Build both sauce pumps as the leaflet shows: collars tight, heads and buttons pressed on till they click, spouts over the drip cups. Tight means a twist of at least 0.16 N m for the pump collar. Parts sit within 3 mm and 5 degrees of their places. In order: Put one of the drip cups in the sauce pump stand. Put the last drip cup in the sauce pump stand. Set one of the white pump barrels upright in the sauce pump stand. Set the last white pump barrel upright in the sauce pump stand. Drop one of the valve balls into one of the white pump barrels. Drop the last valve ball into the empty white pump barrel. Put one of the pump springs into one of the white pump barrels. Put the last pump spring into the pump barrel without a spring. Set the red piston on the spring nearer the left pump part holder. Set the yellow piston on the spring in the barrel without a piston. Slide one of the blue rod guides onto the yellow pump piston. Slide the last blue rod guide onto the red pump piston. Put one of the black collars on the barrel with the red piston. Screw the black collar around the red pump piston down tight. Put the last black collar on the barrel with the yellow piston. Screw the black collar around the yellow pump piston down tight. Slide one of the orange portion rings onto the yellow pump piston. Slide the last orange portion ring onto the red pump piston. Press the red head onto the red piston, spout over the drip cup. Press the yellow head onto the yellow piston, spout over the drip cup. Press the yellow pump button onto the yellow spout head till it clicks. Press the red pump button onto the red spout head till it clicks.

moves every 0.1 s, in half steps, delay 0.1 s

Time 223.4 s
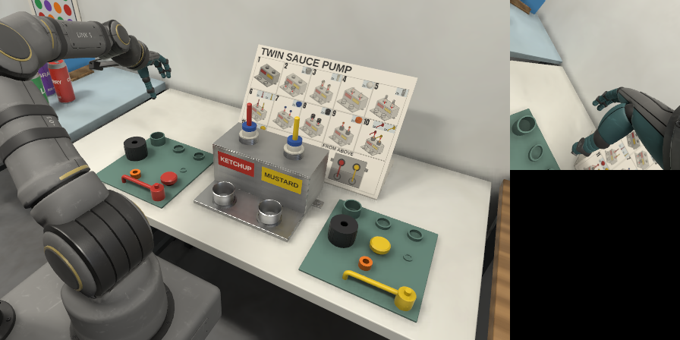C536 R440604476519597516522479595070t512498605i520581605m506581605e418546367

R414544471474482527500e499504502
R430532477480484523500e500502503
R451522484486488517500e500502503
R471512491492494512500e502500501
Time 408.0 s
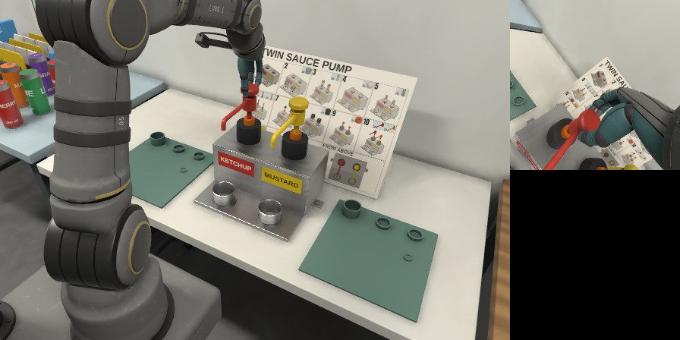C536 R499590448498600499534501594035t512514604i520562605m505562605e460528354

R500510500
R500504500
R500500500
R500498500
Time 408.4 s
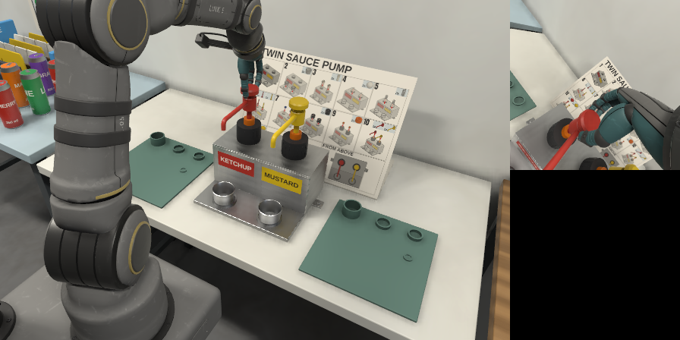C536 R499590448498600499534502594035t512514604i520562605m505562605e460528354

hold
hold
hold
R503500503499504502500
R505500504496506505500
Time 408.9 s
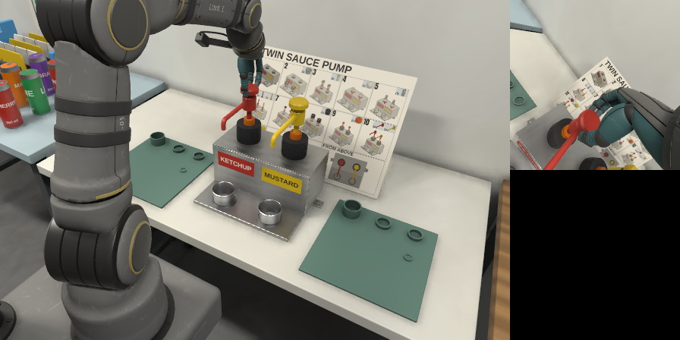C536 R499590448498600499534502594035t512514605i520562605m505562605e460528354

R506500505493506505500
R506500508
hold
hold
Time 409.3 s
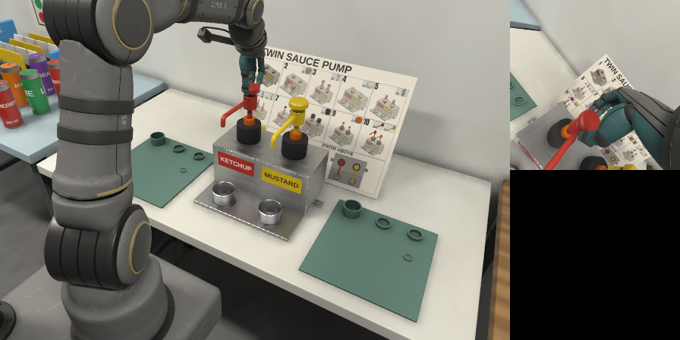C536 R500589449496600496536506593035t512514605i520562605m505562605e460528356

R498504496503500500500t500520495
R497506492504500498500
hold
R498502496
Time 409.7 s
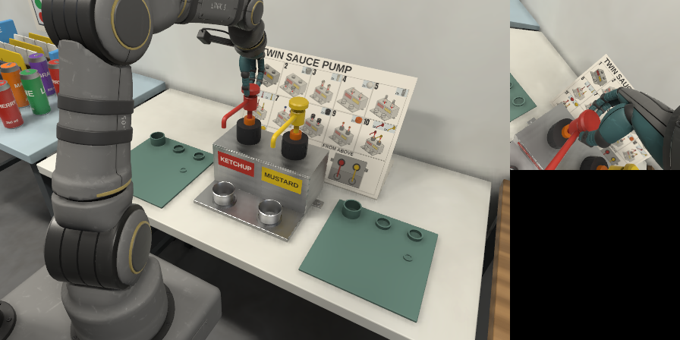C536 R500590448496600497536504593035t511515604i520562605m505562605e460528356

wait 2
Rt501510499i499495499m500495499
Rt500500501i500499500m500499500
Rt500499500i500501500m500501500
Rt500499500i500502500m500502500
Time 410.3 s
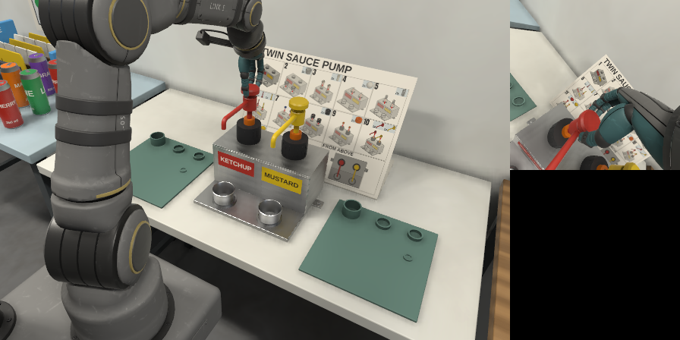C536 R499590448497600497536504593036t511513605i520562605m505562605e460528355

Rt500499499i500503500m500503500
Rt500498500i500503500m500503500
Rt501493500i500508500m500508500
Rt501489500i500513500m500513500
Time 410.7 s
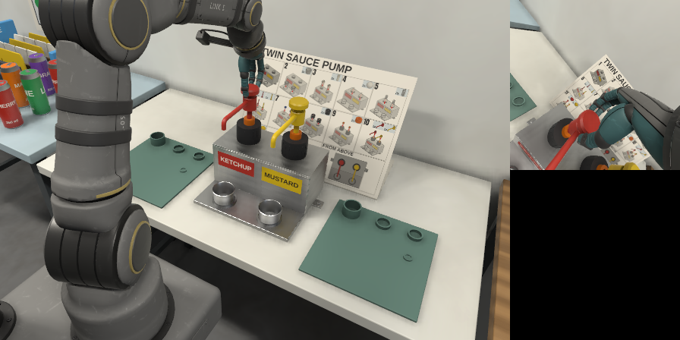C536 R500590448497600497536504593043t511510604i520566605m505566605e460528355

Rt501486500i500515500m500515500
Rt501490500
Rm501506500
hold
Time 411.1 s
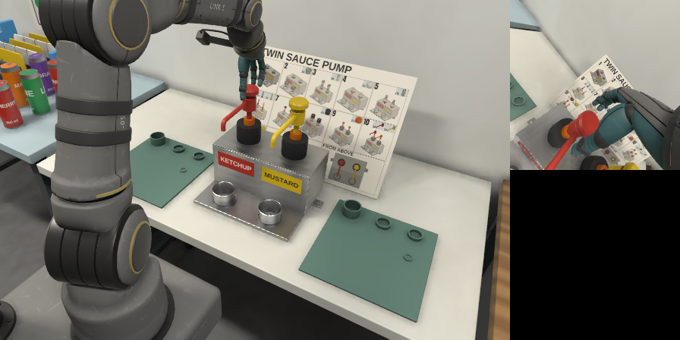C536 R500590448497600497536504593073t513496605i520581605m505581605e460528355

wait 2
R498502496504500495500t500505500i500495500m500495500
R497502492507500492500t500511500m500490500
Ri500495500m500495500
R498502496t500503500i500495500m500495500
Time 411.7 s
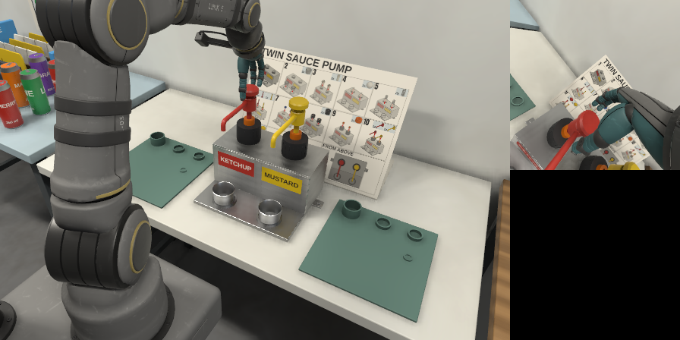C536 R499590448499600499536501593065t513501605i520578605m506578606e459527354

Ri500499500m500499500
Rt500505500i500497500m500496499
Rt500501500m500498500
Rt500502500m500498500
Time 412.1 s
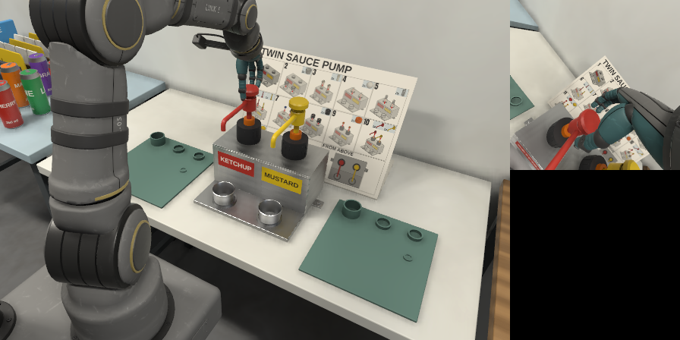C536 R499590447500600500536500593054t513506605i520574605m506573605e459527353

Ri500498500m500498500
Rt500503500i500495500m500495500
Rm500495500
Rt500503500i500495500m500495500
Rt500503500i500495500m500495500
Rt500504500i500495500m500495500
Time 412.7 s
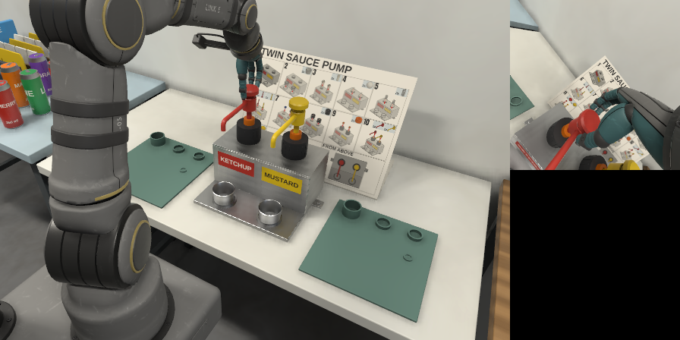C536 R499590447500600500536500593046t513509605i520568605m506567605e459527353

Ri500495500m500495500
Rt500504500i500495500m500495500
Rt500499500i500495500m500500499
Rt500505499i500498499m500498499
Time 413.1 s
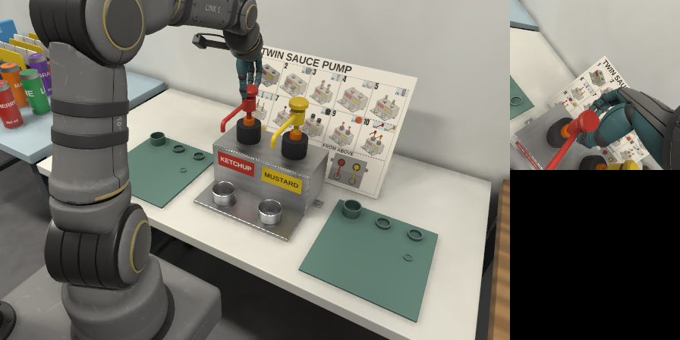C536 R499590447500600500536500593038t513511605i520562606m505562606e459527353

Rt500513498i499496499m500495499
Rt501519496i499494498m500492498
Rt501514498i499494499m500493498
Rt501514498i499492499m500492498
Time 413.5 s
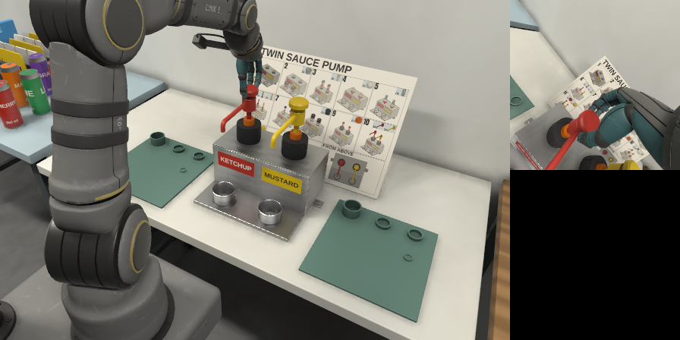C536 R499590447500600500536500593036t513513604i520562605m506562605e459527353

hold
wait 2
R505502504497504503500
R509504511493506505500
R511504512492506506500
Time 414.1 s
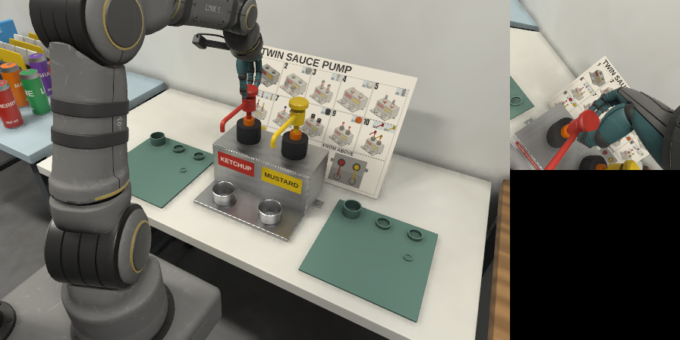C536 R499590447500600500537500593035t513513605i520561605m506561605e459527353

R508504509492504506500
R505504504
hold
hold
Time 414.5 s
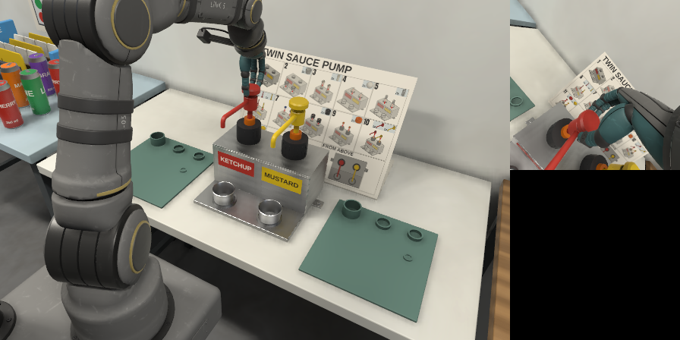C536 R500590449496600495539506592035t513513605i520561605m506561605e460529357

hold
Rt501508499i499496499m500496499
Rt499500500i500499500m500499500
Rt500499500i500501500m500501500
Rt500499500i500502500m500502500
Rt500499500i500503500m500503500
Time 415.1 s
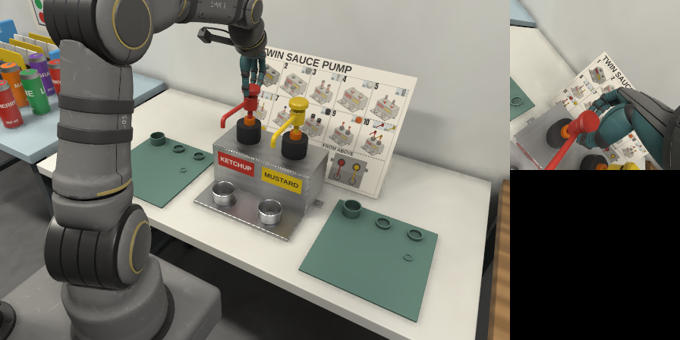C536 R500590449496600495539506592039t513510605i520562605m506562605e460529357

Rt500498500i500503500m500503500
Rt500493500i500510500m500509500
Rt500489500i500514500m500514500
Rt500486500i500515500m500516500
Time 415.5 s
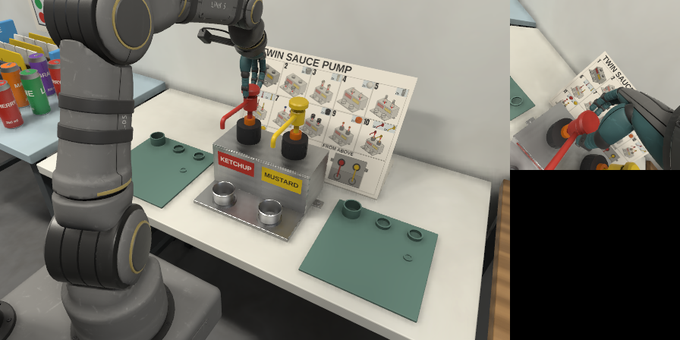C536 R500590449496600495539506592050t513506605i520569606m506569605e460529357

Rt500491500i500510500
Rt500497500
hold
hold
